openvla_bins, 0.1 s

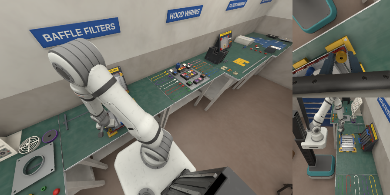R -270 242 731, 0 64 77, -99 13 -11, 33. Base. Camera 769, 0 -64 -77

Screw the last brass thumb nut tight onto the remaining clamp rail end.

128 128 128 128 101 96 76 128 128 128
